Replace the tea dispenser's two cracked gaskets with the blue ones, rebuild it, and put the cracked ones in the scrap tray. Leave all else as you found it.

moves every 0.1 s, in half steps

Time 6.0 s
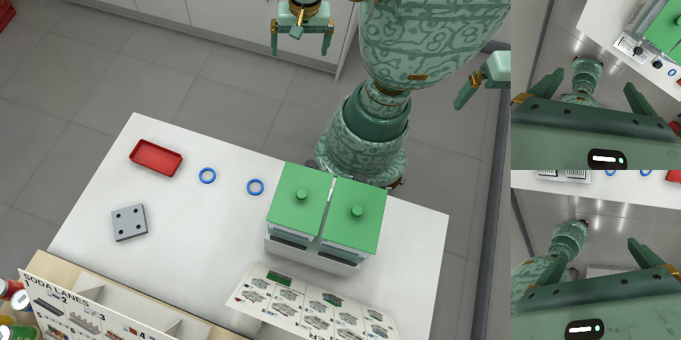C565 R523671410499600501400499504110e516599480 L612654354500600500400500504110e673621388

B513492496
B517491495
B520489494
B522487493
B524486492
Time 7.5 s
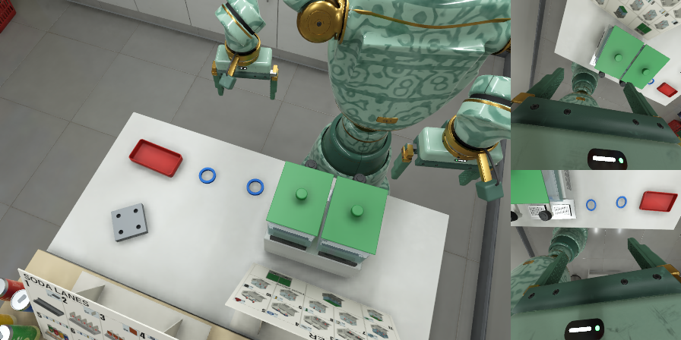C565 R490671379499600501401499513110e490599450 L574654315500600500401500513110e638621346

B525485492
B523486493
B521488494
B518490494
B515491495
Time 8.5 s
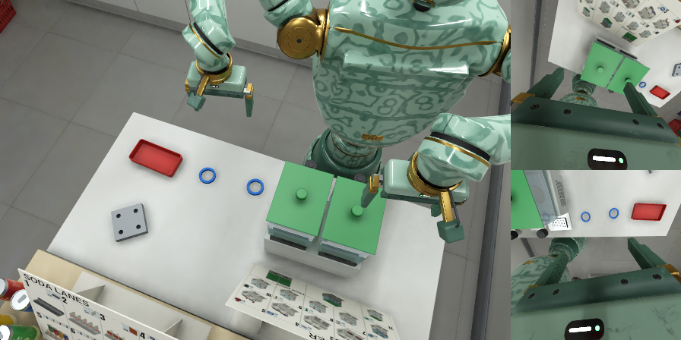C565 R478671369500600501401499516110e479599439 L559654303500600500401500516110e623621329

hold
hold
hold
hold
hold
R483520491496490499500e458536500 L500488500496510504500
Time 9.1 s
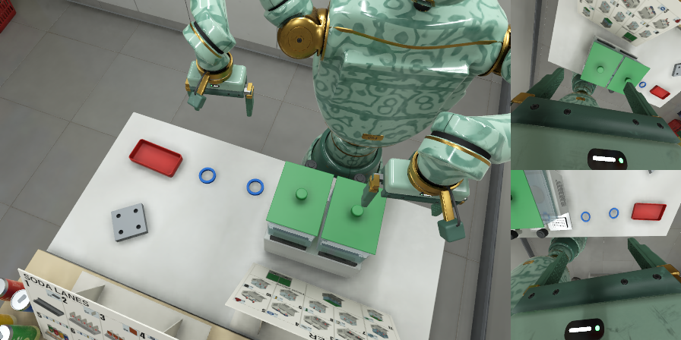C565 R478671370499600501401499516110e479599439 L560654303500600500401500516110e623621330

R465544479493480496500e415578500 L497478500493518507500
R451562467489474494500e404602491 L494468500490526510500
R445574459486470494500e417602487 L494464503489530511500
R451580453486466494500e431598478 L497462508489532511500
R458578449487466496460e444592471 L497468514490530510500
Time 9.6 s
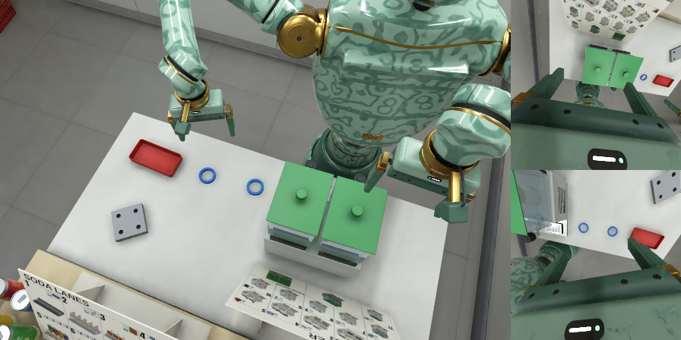C565 R465688360507599492401506491110e457623436 L558646304490599492409494540110e627620329

R466580443487468496460e452590466 L493482521490526510500
R481578438484466496460e461590457 L490498527490526510500
R510566431484466496480e466596452 L493516530490528510500
R541550428486468494500e472612446 L491528531490532510460
R572524437486468494500 L493534530490532510460
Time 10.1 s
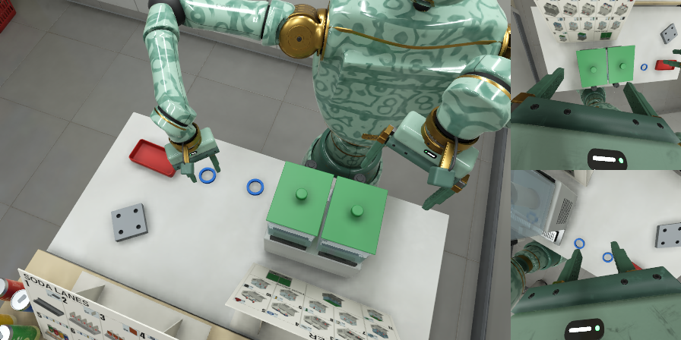C565 R465707343517597484409509460054e446651424 L556647311478597487424491564105e633626325

R591500447484466496500 L491540528489532511460
R601484460486466494500 L493544527487534510480
R605474467484466493500 L493548527489534508500
R603468474484466493500 L493552524490534510500
R603464479487468493500 L494556523490534510500e509586483
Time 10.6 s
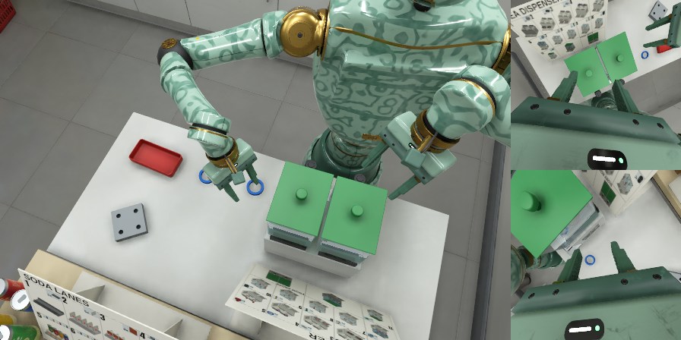C565 R491703332528593478427506432054e447673407 L554659318464592485448493585054e637643319

R605460484487468493500 L496564521490534510500e503590489
R603460488487466493500 L497570514491534508500e506598494
R596462492487468493500 L500578500490536507500e510610501
R585468495489472494500 L504586487491534506500e513616510
R561482496492480494500 L504588484494530506500
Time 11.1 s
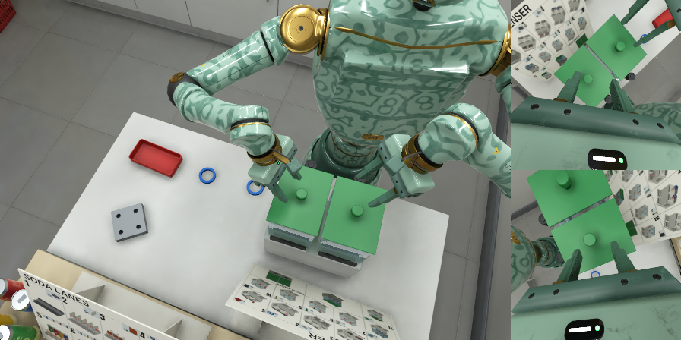C565 R517694329540589478450501413054e454680388 L553679319453588491479499598054e639671318

R534494497496488496500 L504584487496526504500
R513498501 L501560493497516503500
L501534499500508500500
L501514501
hold
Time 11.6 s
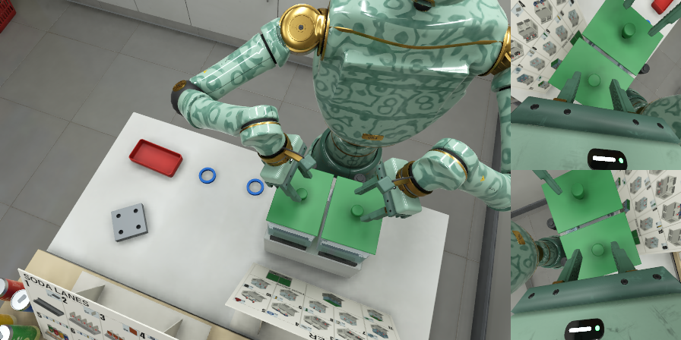C565 R522693328543588478455500411054e455682385 L554693317450587497493500600054e641686322

hold
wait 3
L499496501
hold
hold
L501500501
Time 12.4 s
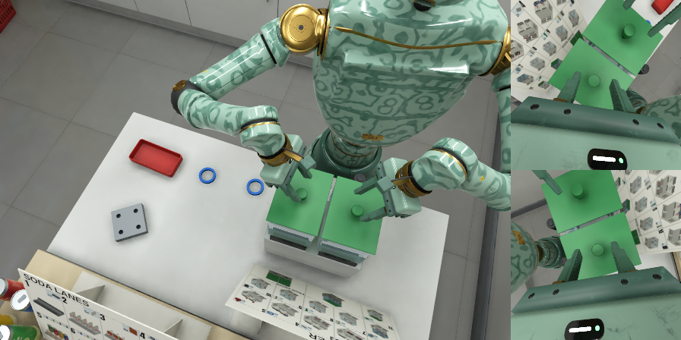C565 R522693328543588478455500411054e455682385 L554693317450587497493500600054e641685322

hold
R500502500 L500502500
R503516497 L497514500499500501500
R504530496 L494530500e494532514
R503536497 L494538500e496538516
R503538500 L497540500e500536517
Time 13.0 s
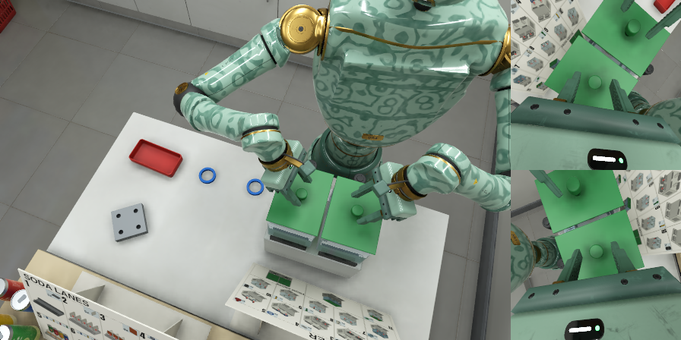C565 R522699328543588478455500411054e456685386 L553698317450586496493500600054e640691324

R501532501 L501534501
R501524501e506522509 L501524501
L501512501
hold
R499498501
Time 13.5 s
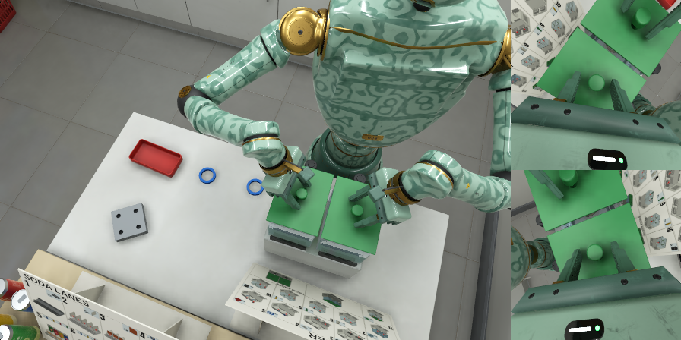C565 R522704328543588478455500411054e457689388 L553704317450586496493500600054e641695327

R499500501500500500460 L500498500500500500460
R500500500500500500460 L500498500500500500460
R500500500500500500461 L500500500500500500461
hold
R501494501 L501496501
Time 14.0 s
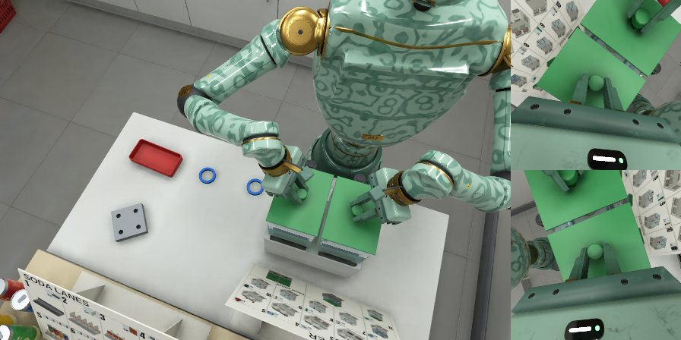C565 R522704328543588478455500411026e457689388 L553704317450586496493500600027e641695326

R501474501 L501476501
R494454503 L506454500
R469448508500504500500 L527448496
R442454515500510500500 L551454489e541470488
R416466521499514499500 L576464483e564482496
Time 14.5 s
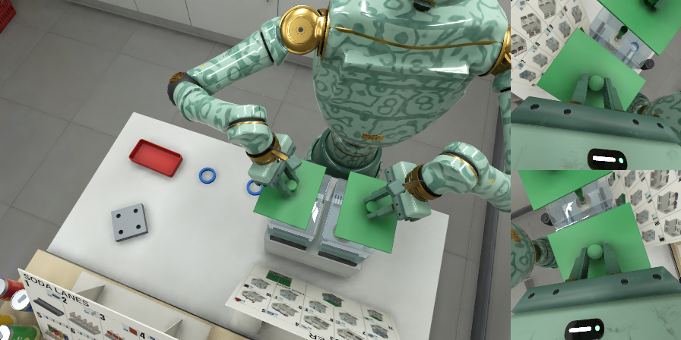C565 R513693330542588476450500413026e453681391 L560693315450586496492500600027e645688323

R402482523500516500500 L592476482e582488503
R398500525500518500500 L599494484e590500515
R399516526500518500500 L599512486e589512525
R415526522501514501500e485370602 L582526492e572522530
R433530515501510501500e501336572 L564534496
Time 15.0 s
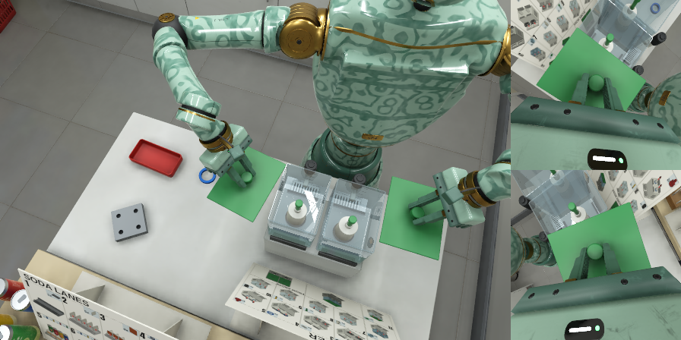C565 R489696336538588471439501421026e446661419 L584695312449586496493500600027e667689328

R441530511499510501500e512374547 L554540497
R435544511499514501500e513432535 L551558500
R429566517499516501500e510466524 L548576506499502499500
R432582517500516500500e504488513 L538590510
R441588514501516501500 L527596513
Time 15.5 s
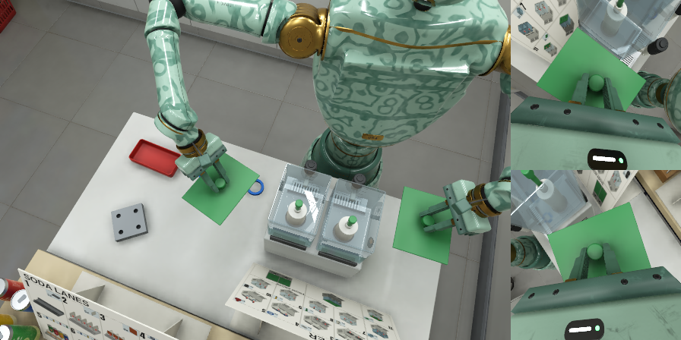C565 R471713339535587465429500430026e448643427 L596714313450586496493501600027e679703342

R452594511501516501500 L517600514
R459598510501516501500 L510600516e501562569
R467602507500518500500 L503598517e491560568
R475606506500518500500 L496600518e484554566
R482606504500516500500 L493598518500500500500e481546564
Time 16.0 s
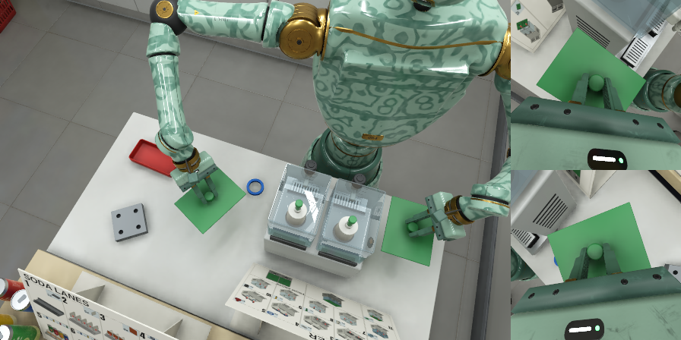C565 R461740341528587461419500442026e446652424 L597742317450586496493501600027e678719360

R487604501500516500500 L491598517e478542561
R494602500500516500500 L490594516e477536554
R497594500500516500500 L489584511500500500500e479528544
R501568499500512500500 L493560507e483516528
R506540500 L497534503
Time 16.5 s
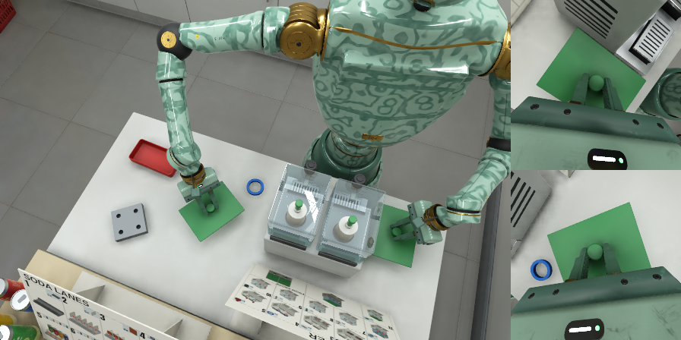C565 R459763341523587457412500452026e447669420 L595763320450586497494500600027e673727373

R506516500500502500500 L500514500
R503504500500502500500
hold
hold
hold
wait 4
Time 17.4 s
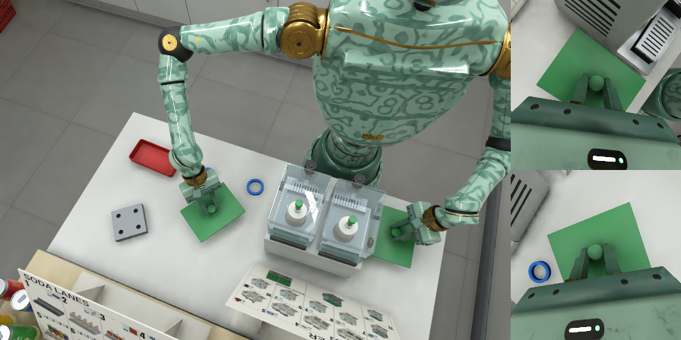C565 R459765341523587457412500453026e447671420 L595764320450586496494500600027e672728374

R500516503 L500518503
R499532504 L500534506
R500540503 L500540503
R499536501 L501536501
R501526501 L501528501
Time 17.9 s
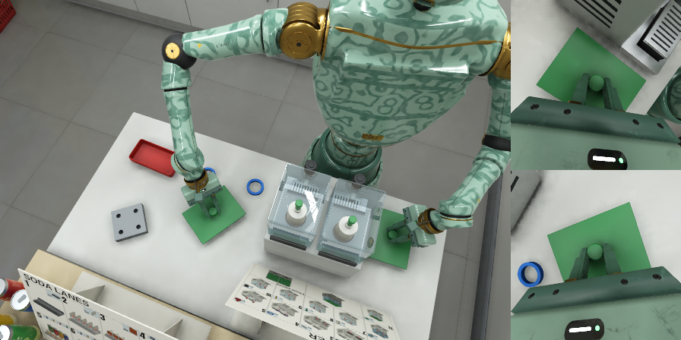C565 R459772341523587457412500452026e448677418 L595773320450586497494500600027e671729376

R501516501500500500524 L500516500499498499524
L500506500
R499504501
hold
R500496500 L500496500
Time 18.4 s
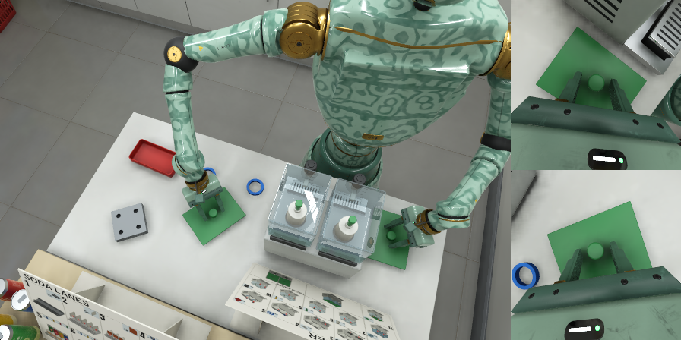C565 R459775341523587457412500452050e448679418 L595775320450587496493501600051e670729377

R500474500 L500472500
R503448500 L500442500500502500500e509492483
R514430500500496500500 L501416504501506499500e511486469
R528422500501492501500 L501402507500510497500
R541416502503490503500 L496396507499514496500
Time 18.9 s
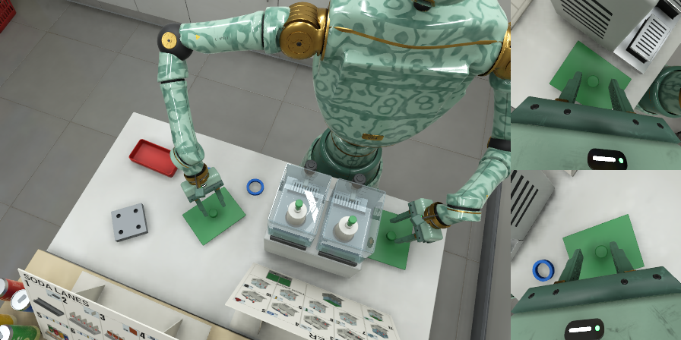C565 R462761341524588458413500450050e446668420 L595758321451587497497501600051e673726371

R548412503504488501500 L493394510501514496500
R552412502504488501500 L489394511501514496500e505458425
R554412500504488501526 L484396513501514496484e498452421
R555412502504488501500 L480396514501514496500e492444415
R555414502504488501500 L476398515501514496500e485436414
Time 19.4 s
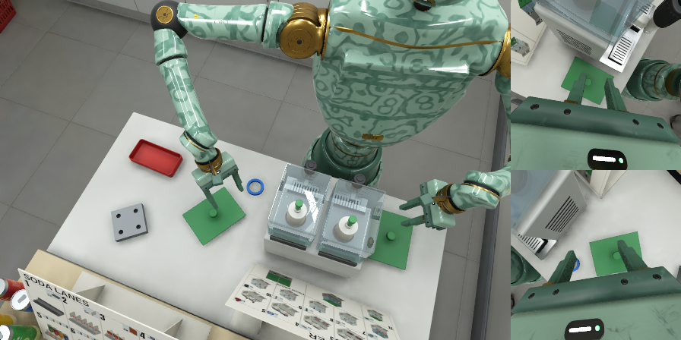C565 R475737341525590464419499442076e446654423 L591730324455589503509501600035e674714350

R557414503504486501500 L466400517501514496500e472430412
R554414503504486501500 L457402520500514497500e462426416
R555414502501488501500 L449408522500514497500e450426423
R555414502501488501500 L440416525501514496500e435426432
R558414502504488501500 L429428528501514496500e420432442
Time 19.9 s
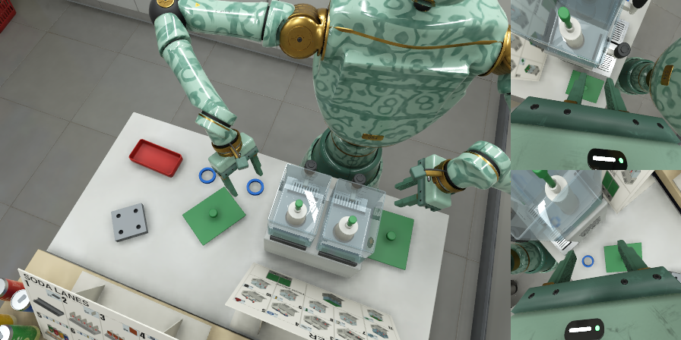C565 R490714342526591469426498433076e446651424 L579705329459591508522501598035e663694329

R558414502506488500500 L419444529500514497500e411444456
R555416502506488500500 L418472528500512497500e411468475
R555414502504488501500 L423494525500510497500e418488491
R557414500503488503500 L449508517500508500500
R559414500503486503500 L474512508
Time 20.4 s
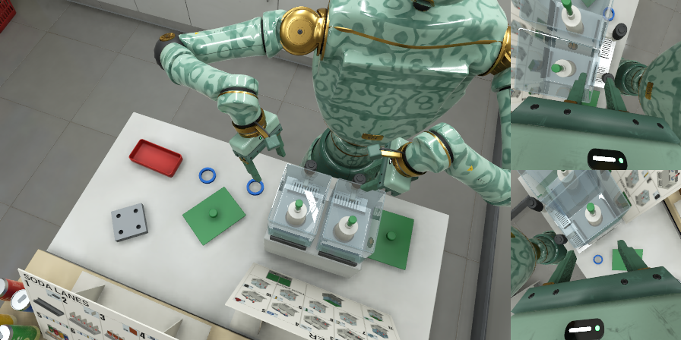C565 R505691343527593475433499426076e447669406 L560699336464592512532500595035e641686322

R557420500506486503500 L493510504
R548430500506488503500
R533452502
R517472503500496500500
R507488501
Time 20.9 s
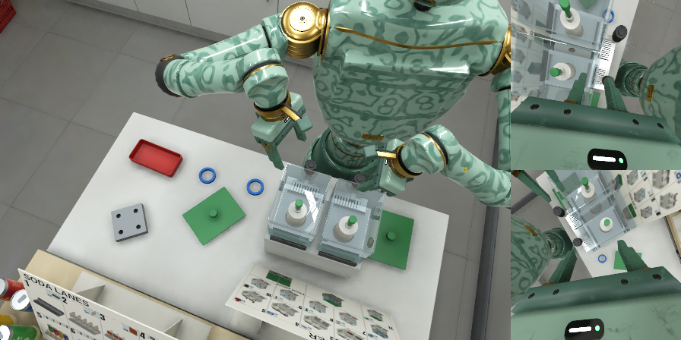C565 R515675343527594479439499421076e451663388 L559700336463592512532500595035e640688323

hold
hold
R501500501
L501502501500500500490
L506522500501502499500
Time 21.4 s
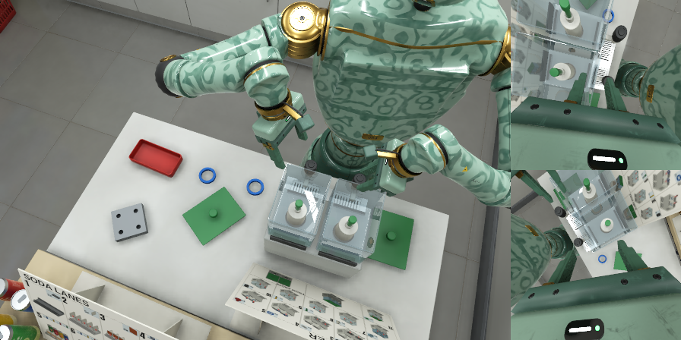C565 R515675343527594479440500420076e451663387 L559700336463592512532500595024e641688323

L508544500
L507556499e508554526
L503558500
L501550501
L501536501
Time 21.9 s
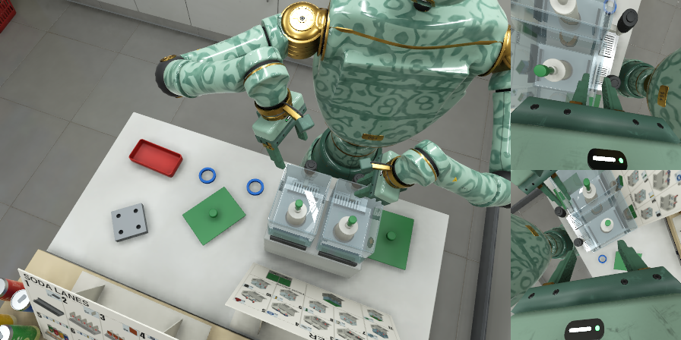C565 R515675343527594479440500420076e451663387 L560714336464592514533499594025e643700329

L500518500
L500506500
hold
L501500501500502500476
hold
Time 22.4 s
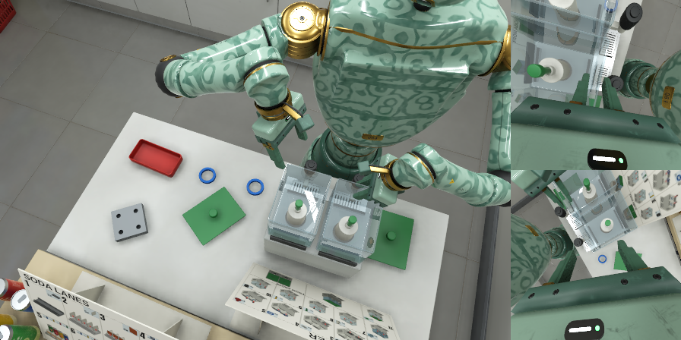C565 R515675343527594479440500420076e451663387 L560717336464592514534499594016e643702330

hold
hold
L499494501
L499474501500500500500
R503500500500502500500 L500450500
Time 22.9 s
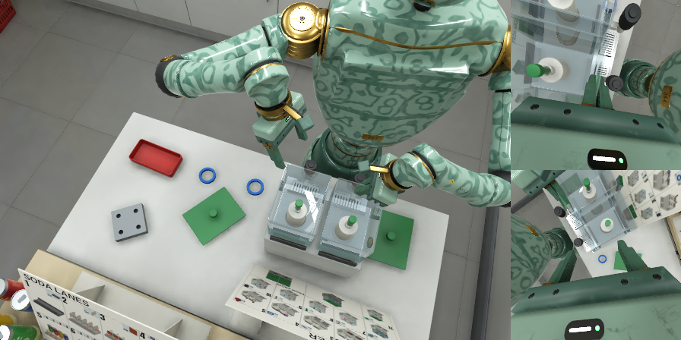C565 R515675343527594479440500420076e451663387 L560715336464592514534499594003e643700329

R517506492503510500500 L500434500e493450473
R535512482503520500500 L503426500e493446473
R550520473504530501500 L507436499
R557526469506534500500 L517452497
R560530469506536500500e540502432 L545466492
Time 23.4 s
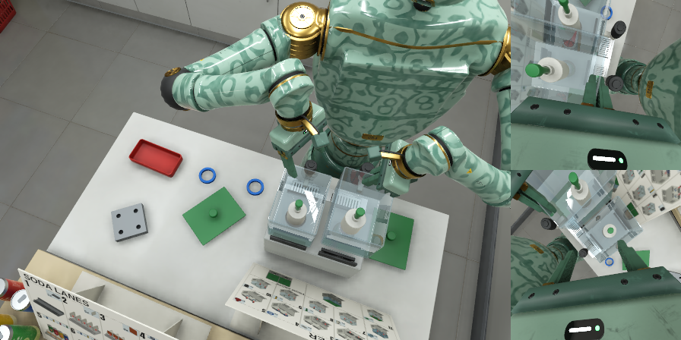C565 R525680337522595478424502434076e456662376 L562699336464592514534499594003e643686322

R560532469504538501503e543504432 L572474488
R558532468504538501500 L592482485
R557534466506536500495 L599486484e596496515
R555536468506536500500 L600490485
R551540469504538501500 L599496486
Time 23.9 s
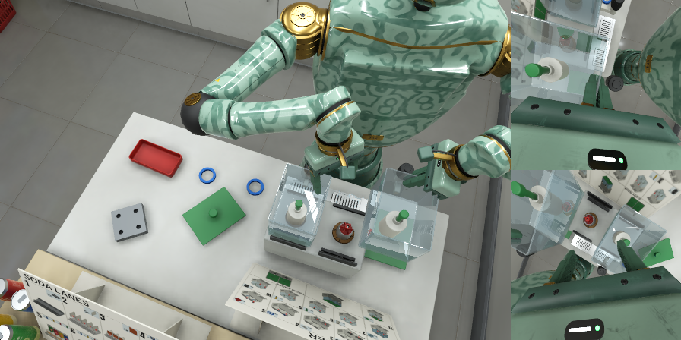C565 R540689328513596477406504465074e469662359 L585694332463592514534499594003e666683325

R548542469504538501500 L592500488
R548546469506536500500 L582502489e575504539
R544550471506536500500 L555502493
R537556472506538500500e548526469 L530502496
R527562473504538501500e541532476 L513502499
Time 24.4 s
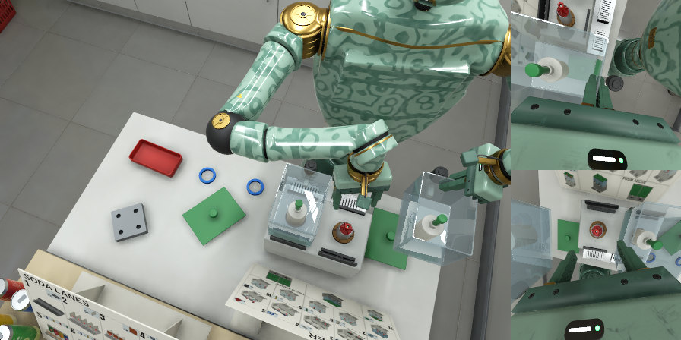C565 R552701320504598479400503496074e483665348 L603695329463592514534499594003e683684333

R520566475504538501500e534534483
R510570482504538501500
R501572487504536499500 L500496500
R494570494504534499500
R490562499504530501500
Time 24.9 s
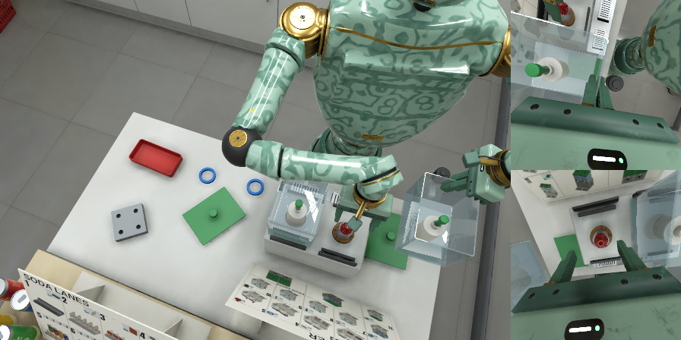C565 R555721315496599484406501534074e489673346 L604695329464592514534499594003e683684333

R492544500503522500500
R497524503501514499500
R497510503500506500500
hold
hold
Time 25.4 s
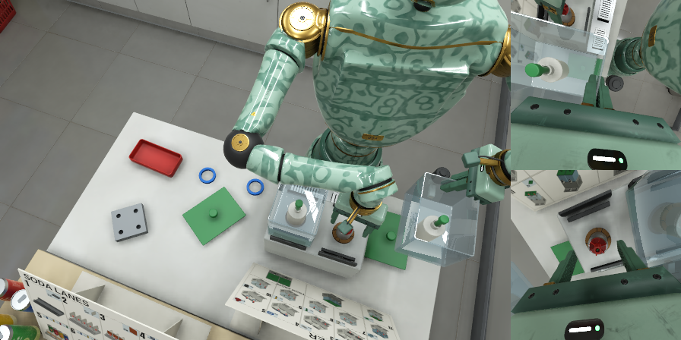C565 R553728315493599486410500544074e490677347 L604695329464592514534499594003e683684333

hold
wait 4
R493518499500500500496e497522508
R487538496
R490548496
R497548500
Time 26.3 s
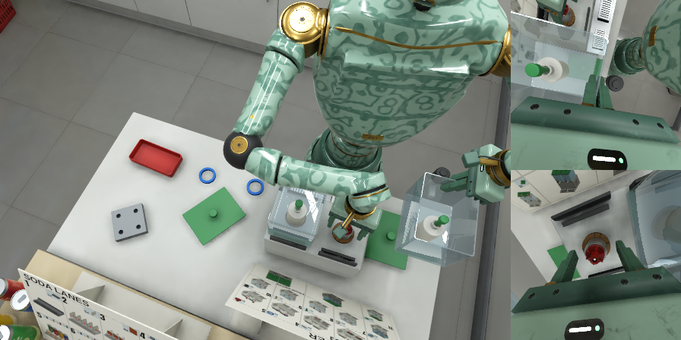C565 R551735314493599487410500544070e489682349 L604695329464592514534499594003e683684333

R501536501
R501522501
hold
R499502501
hold
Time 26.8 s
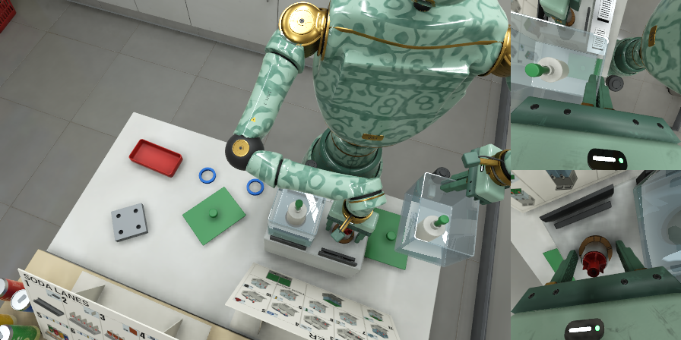C565 R552741314493599486410500544070e489686350 L604695329464592514534499594003e683684333

R500498500500500500460
R501498501500500500460
R499500501499500501460
R499500501500500500490
R499486501500500500490
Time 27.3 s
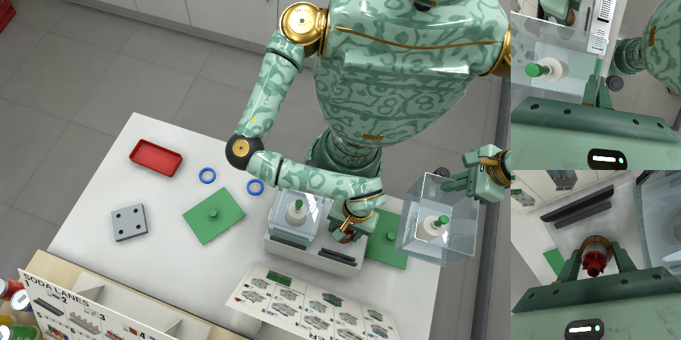C565 R552741314493599486410500544056e489686350 L604695329464592514534499594003e683684333

R499460501500500500490
R499434501
R499418501e494448486 L500496503496500501500
R497406503e494438486
R496398504e493424487 L499498501
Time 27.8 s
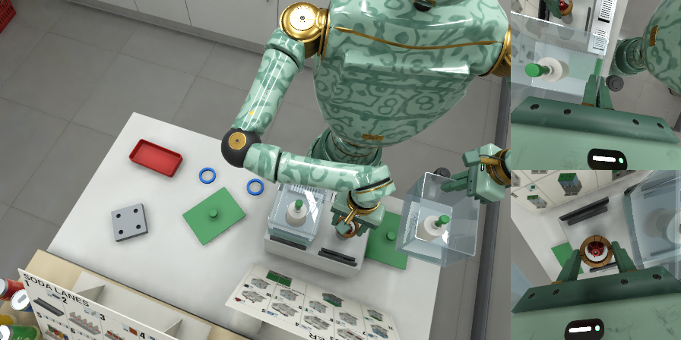C565 R551723314493599486410500544056e488674347 L604695329463592513534500594003e684684333

R489394506e490418493 L499498501500500500500
R476396510e479418504
R457406517e465428518
R436420527501502501500e449440534
R419442535e432460551
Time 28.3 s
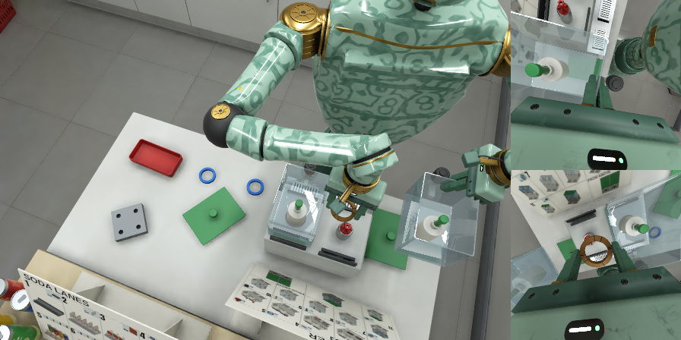C565 R542698317493599486410500545056e480655350 L604695329464592514534499594003e683684333

R408464541e425480563
R404486542e425498572
R401502545501502501500e422512583
R402514546
R404522548
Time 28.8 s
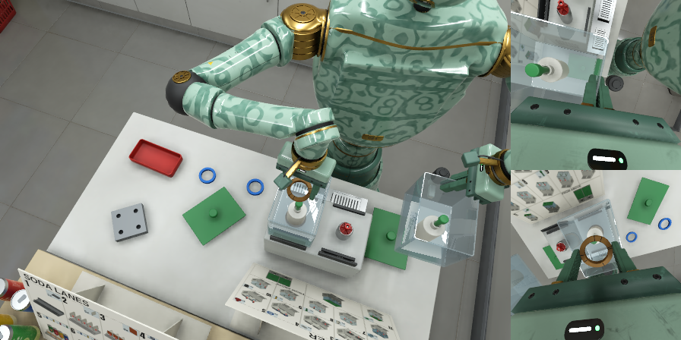C565 R517695328493599486411500545056e459655371 L604695329464592514534499594003e683684333

R406528548
R408534549
R409538548500502500500
R411540546
R411542546
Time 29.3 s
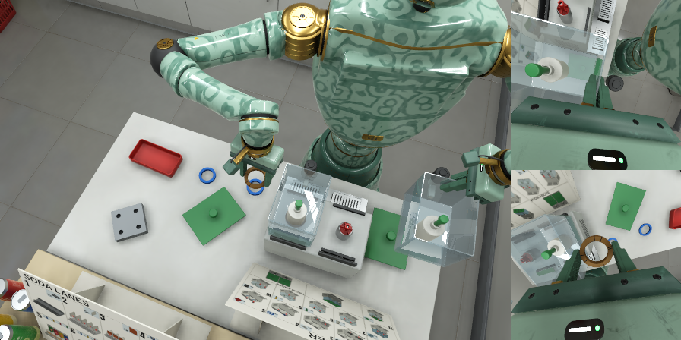C565 R492704341494599486411501546056e447660401 L603695329464592514534499594003e683684333

R413544546
R416546546
R416548546499502501500
R416550546
R418550548
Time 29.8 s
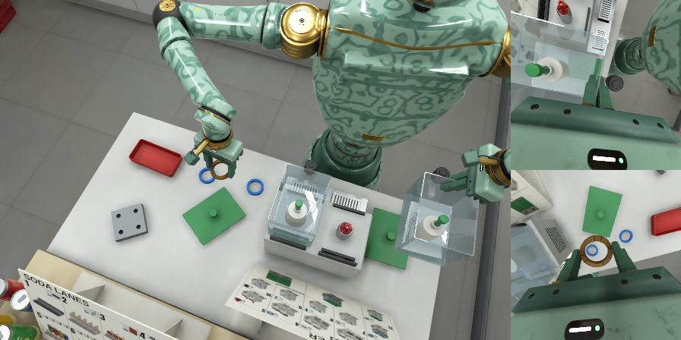C565 R469717353493599486412500547056e447656428 L604695329464592514534499594003e683684333

R421552548
R422554546
R421554548
R421554548500502503500
R421556548
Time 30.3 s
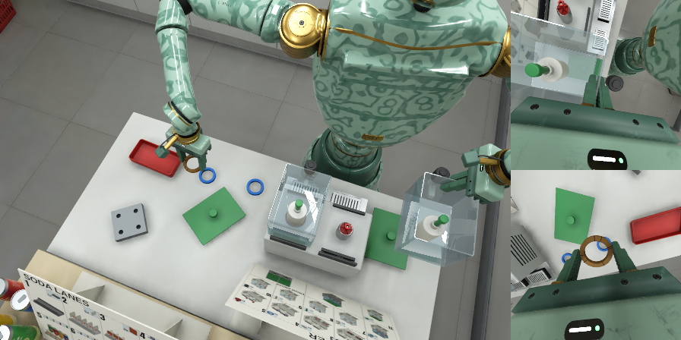C565 R449731365493599486412500547056e450651441 L604695329464592514534499594003e683684333

R425558546e504504513
R425558546e503510511
R426558548
R426562548500502500500
R429564545
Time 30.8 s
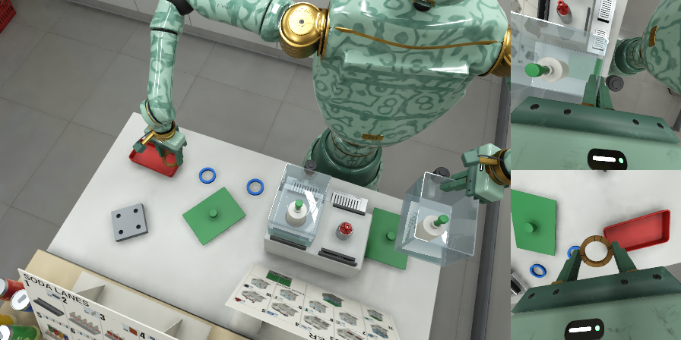C565 R426749379493599487412500548056e451653442 L604695329464592514534499594003e683684333

R433562543
R440560539
R455550531
R473534518
R490518507
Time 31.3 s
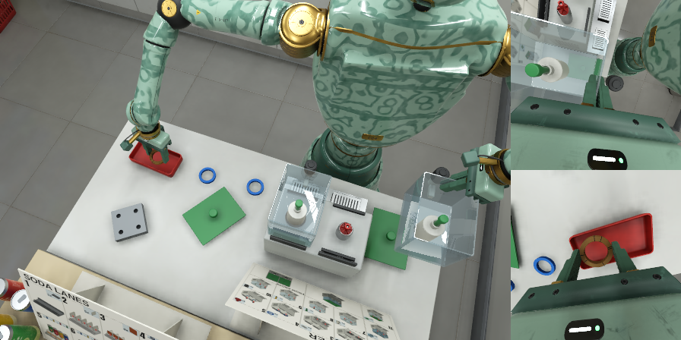C565 R412763389493599486412500548056e448658435 L603695329464592514534499594003e683684333

hold
R500500500
hold
hold
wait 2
R503500500
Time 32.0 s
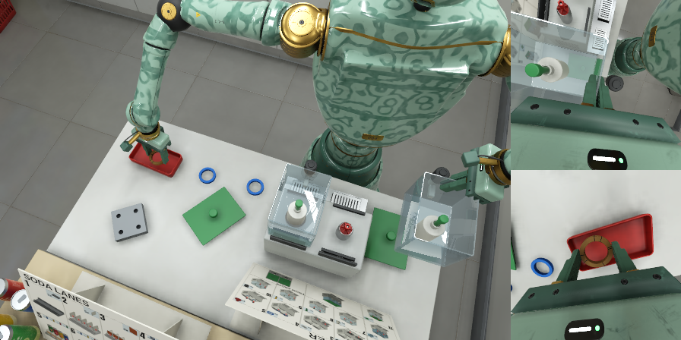C565 R412764389493599487413500548056e448658434 L603695329464592514534499594003e683684333

hold
hold
hold
R513502504499502501500
R524510507
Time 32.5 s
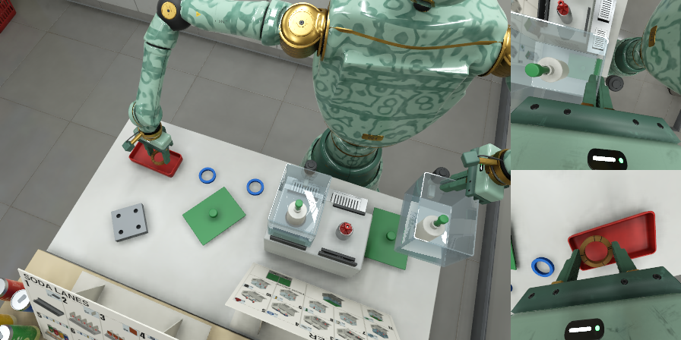C565 R414765389492599486413500549056e448658434 L603695329464592514534499594003e683684333

R520526506
R508542503
R500542500
R499532501501500501500
R500522503
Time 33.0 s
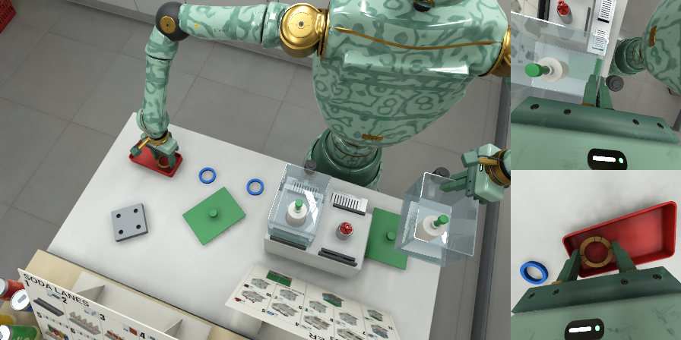C565 R415775389492599487413500549056e447661429 L603695329464592514534499594003e683684333

R501516501500500500515
R500508500500500500507
R500502500
hold
R501494501
